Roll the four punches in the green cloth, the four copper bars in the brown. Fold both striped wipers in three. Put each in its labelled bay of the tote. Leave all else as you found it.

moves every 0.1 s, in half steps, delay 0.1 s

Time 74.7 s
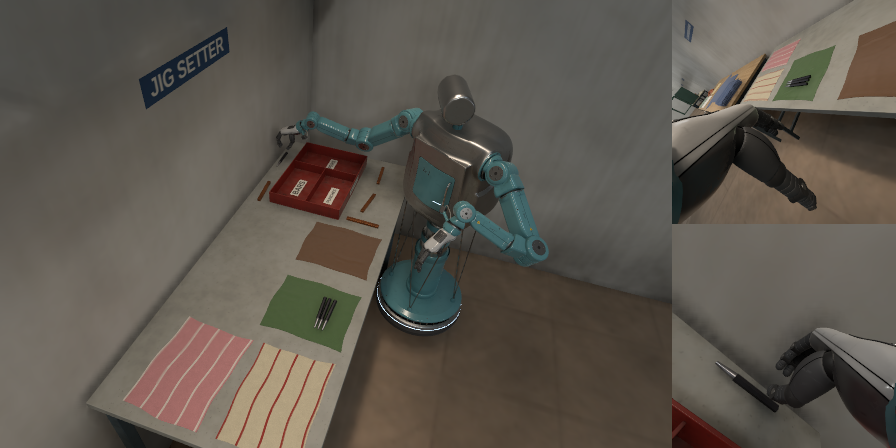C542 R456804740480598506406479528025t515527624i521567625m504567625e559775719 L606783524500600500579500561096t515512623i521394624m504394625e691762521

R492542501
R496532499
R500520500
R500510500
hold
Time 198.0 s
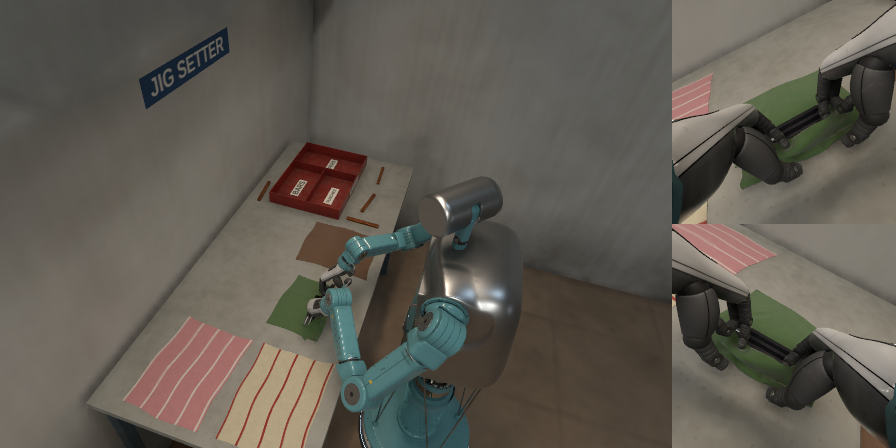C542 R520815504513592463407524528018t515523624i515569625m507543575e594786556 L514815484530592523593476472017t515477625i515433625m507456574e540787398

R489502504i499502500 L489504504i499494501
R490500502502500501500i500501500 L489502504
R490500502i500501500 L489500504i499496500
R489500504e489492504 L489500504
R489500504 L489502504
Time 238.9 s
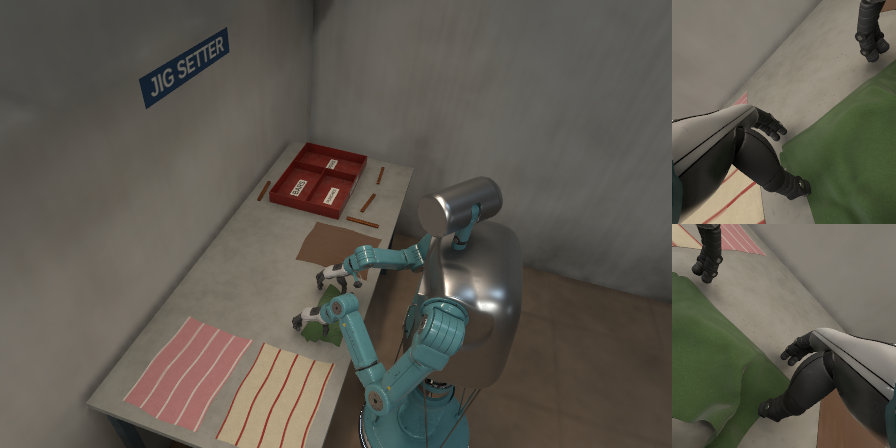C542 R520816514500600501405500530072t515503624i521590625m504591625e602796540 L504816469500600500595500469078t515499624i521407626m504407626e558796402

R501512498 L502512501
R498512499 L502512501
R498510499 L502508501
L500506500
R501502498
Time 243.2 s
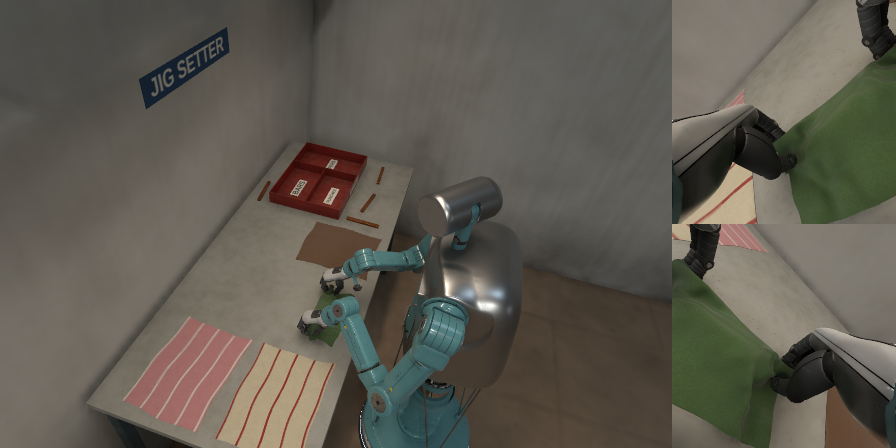C542 R520819513500600500405500530007t516538623i521559624m504560624e604796539 L504819469500600500595500469008t516462622i521441623m504437624e560797401

Rt503525488i499482493m500490497 Lt503476488i499517493m500510496
Rt503525487i499481492m500491496 Lt503476488i499517493
Rt503526486i499481491m500491496 L502500501i499518492
Ri499480491 Lt503476488i500519492m501506498
Rt504526486m501491496 L503500500t503475488i499520492m501507498
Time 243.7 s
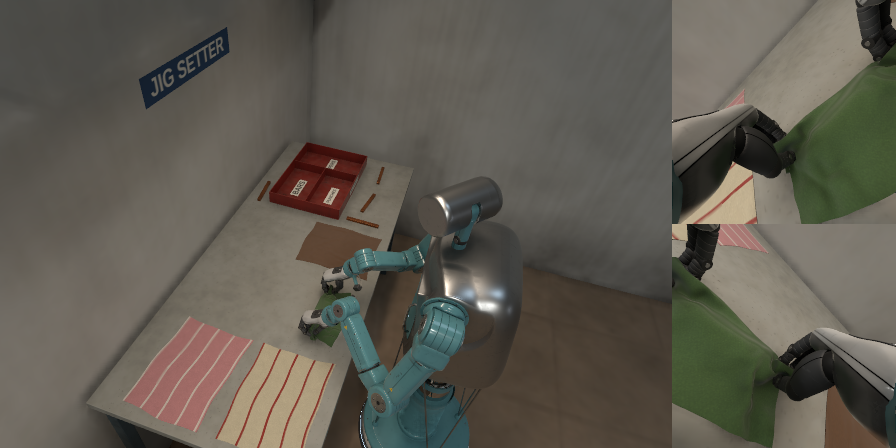C542 R520819513500600500405500530000t515543621i523555624m504555623e604796539 L505819469500600500595500469000t516458621i521443624m504443622e560797401

Lt502475487
Ri502480491 Lt502474487m500507498
Rm501490496 Li493519491
Lt503473486i494520491m500507497
Rt507527487i502480491
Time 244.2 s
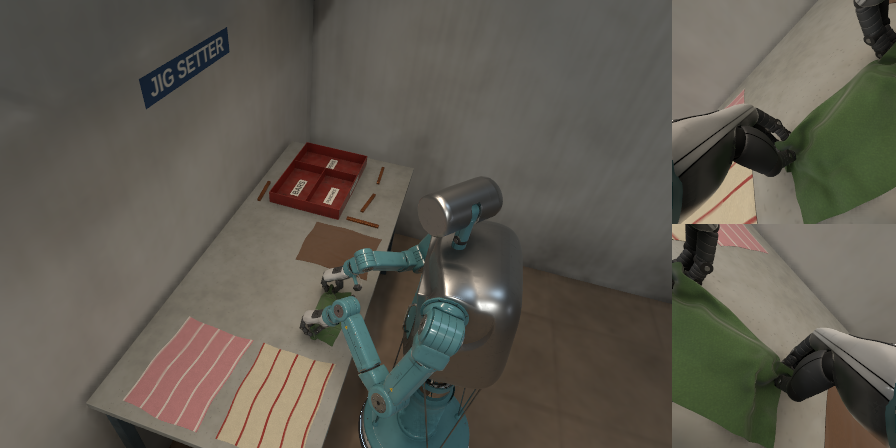C542 R520819513500600500405500530000t512543621i518556624m504555624e604796539 L505819469500600500595500469000t517457622i527445624m504446623e560797401

Rt507527486 Lt503473486i494521491m501507497
Ri501479490m501489495 Lt505473486i497523489
Rt506527486
Rt506528486 Lt505472486i498523489m500508497
Lt505472485
hold
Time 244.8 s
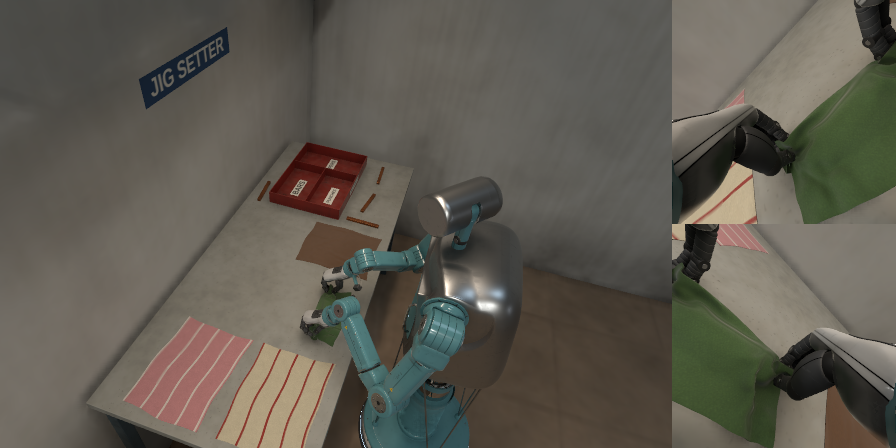C542 R520819513500600501405500530000t514543622i521555624m503555624e604796539 L505819469500600500595500469000t515457622i523444625m505446623e560797401

Ri498479490m501488495 Lt505471485i497524489m501509496
hold
Rt505528485
Ri498478490m502488494 Lt505470484i498525488
Rt506529485
Ri498478489
hold
Rt505530484m501487494
hold
R500500500 L500498500
R500494500i498478489 L500494500
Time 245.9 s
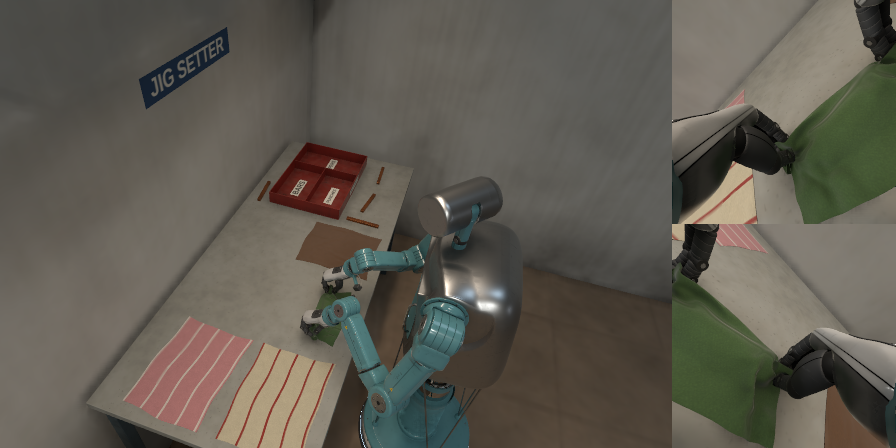C542 R520819513500600501405500530000t514543623i522554625m504555625e604796539 L505819469500600500595500469000t514457623i522444626m505447624e560797401

R500490500 L500492500
R500488500 L500490500
R500488497 L502488501
R500488497 L500488503
R498488499 L500488503
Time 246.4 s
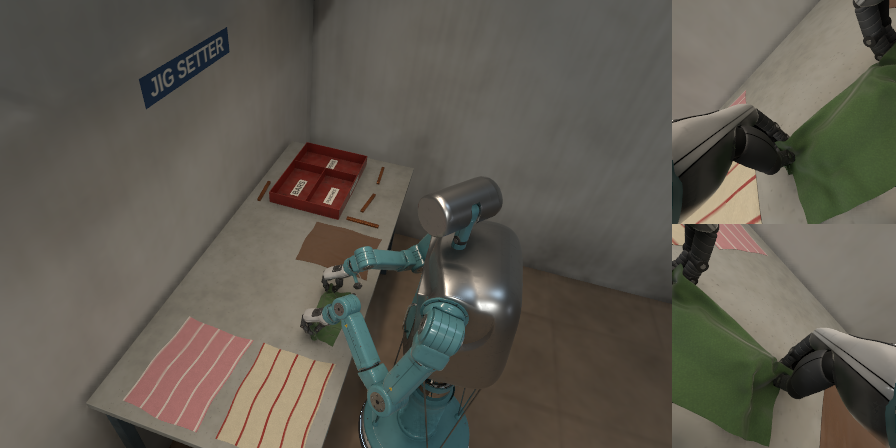C542 R520816513500600500405500530000t513543623i520555625m504555625e603796539 L505817469500600500595500469000t514457623i522444626m505447624e560797401

R498488499 L502488501
R500488497 L502488501
R500488497 L502488501
R500488497 L502488504e490498502
R500488497 L502490504m500510496e484496500
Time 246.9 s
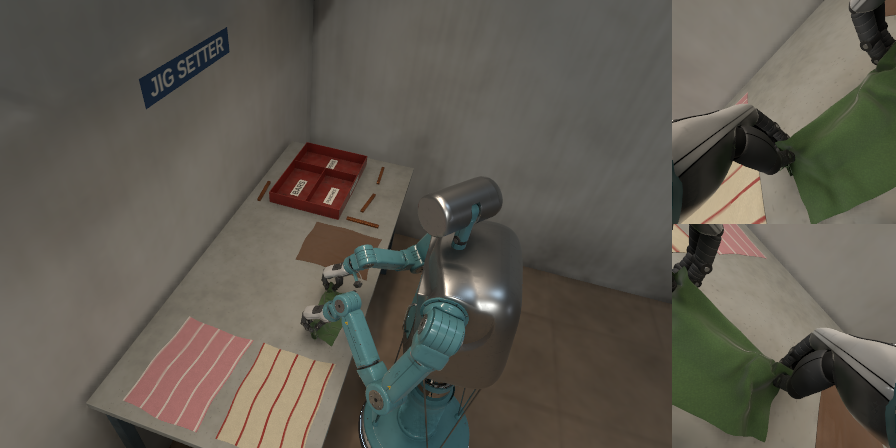C542 R520814513500600500405500530000t513543623i520555625m504555625e601796539 L505813469500600500595500469000t514457623i522444626m505447624e559797403

R498488496 L502490504e484494497
R497490497e491494508 L502490501m500510495e489494498
Re493492515 L502494501t505469484
hold
R500498500 Li497525487
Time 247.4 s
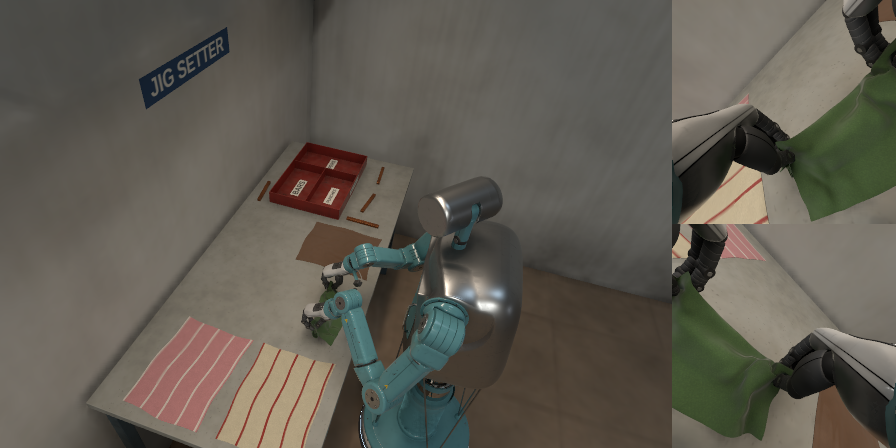C542 R520812512500600501405500530000t513543623i520554625m504555625e599795540 L506812470500600500595500469000t514457623i522444626m503447624e556795402

L500498500
Lt505469483
Lt505469483
hold
hold
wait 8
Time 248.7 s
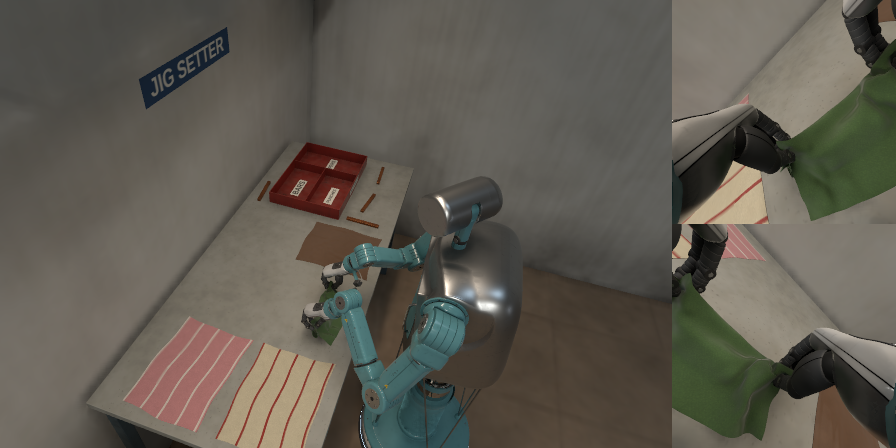C542 R520811512500600500405500530000t513543623i520554625m504555625e599794540 L506812470500600500595500469000t515457623i523444626m503447624e556795402

hold
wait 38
R502496501 L500496500
R502494501 L500494500
R500490500 L500488500
R500486500 L500484500
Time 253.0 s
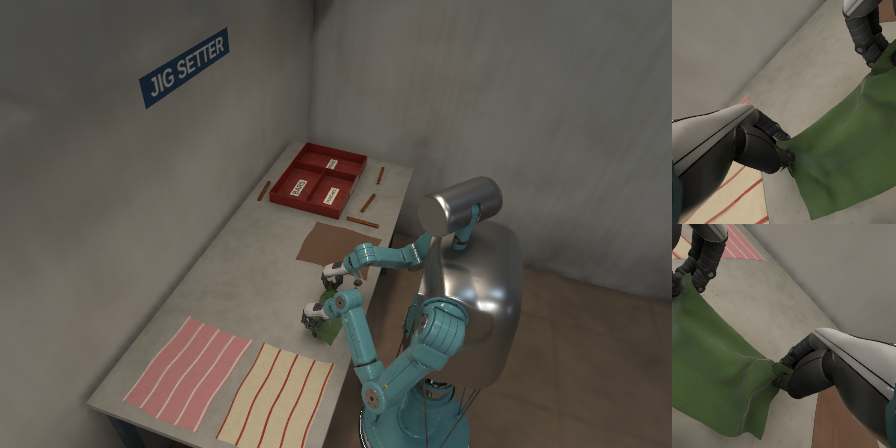C542 R520811512500600500405500530000t513543623i520554625m504555625e599794540 L506811470500600500595500469000t515457623i523444626m503447624e556795403

R497482500 L499482502
R497482500 L499482502
R496482502 L497482500e485496502
R497482503 L497484500e479492497
R496482502e486492509 L494484500e476490497
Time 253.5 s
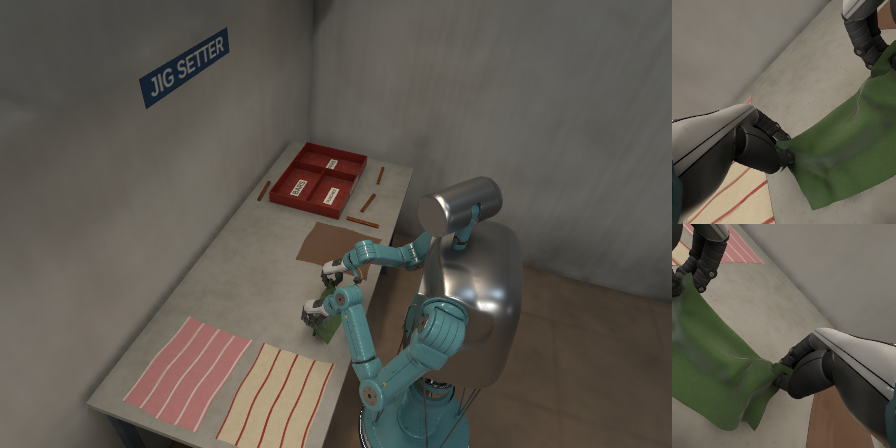C542 R519807512500600500405500530000t513543623i520554625m504555625e596794540 L506807470500600500595500469000t515457623i523444626m503447624e554795404

R496482502e483488514 L494482500e477488499
R492484503e483488517 L493482502e482492503
R492486503e481488515 L493484502e486494507
R492486503e484490510 L490486502e488494508
R492486503 L490486502
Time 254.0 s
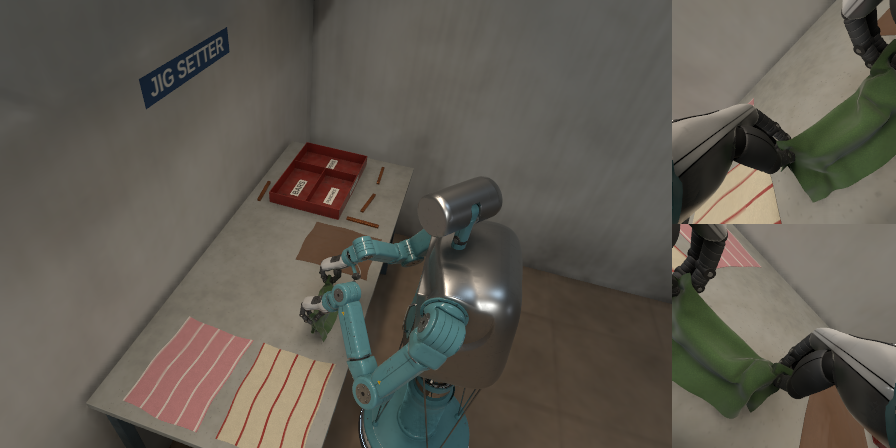C542 R518804513500600501405500530000t513543623i520555625m504555625e592791543 L504804471500600500595500469000t515457623i523444626m503447624e549792404

R492488503 L493490502
R493492502 L496494502
R497496500
hold
hold
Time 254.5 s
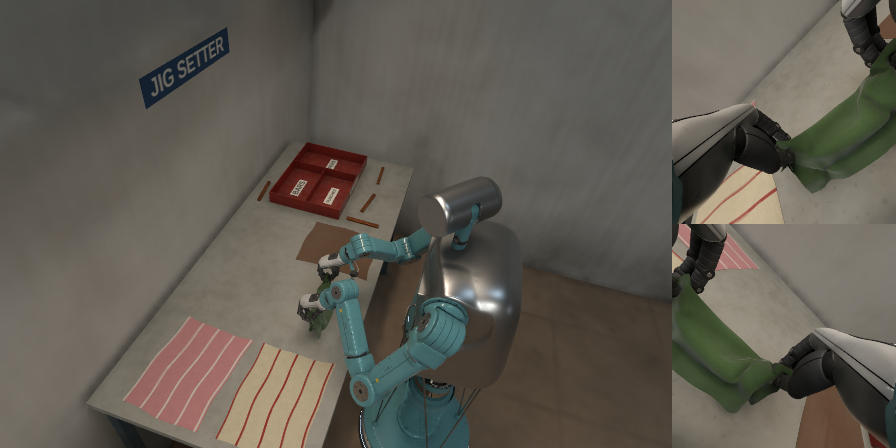C542 R516802513500600501405500530000t513543623i520555625m504555625e590790543 L502802471500600500595500469000t515457623i523444626m503447624e547792405

hold
hold
hold
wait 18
R496494502 L496492502
R489490504 L489488504
